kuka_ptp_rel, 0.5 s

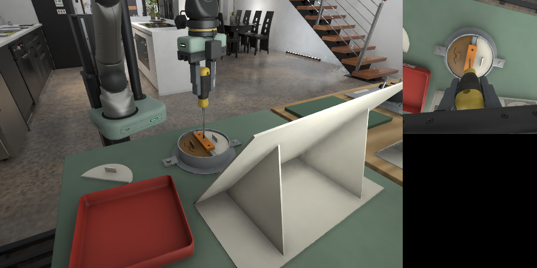R joints 14 27 24 71 -11 83 9, 601 15 205, 1 0 -100, 1 100 0, 33. Torso joints 417. Base. Camera 981 -338 388, -63 57 -52, 68 74 -1

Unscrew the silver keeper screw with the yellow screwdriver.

PTP_REL {A1 7.74, A2 2.80, A3 13.73, A4 -0.78, A5 -7.21, A6 1.82, A7 -59.37}
GRIP(23.0)
SET_torso({t1 -0.9})
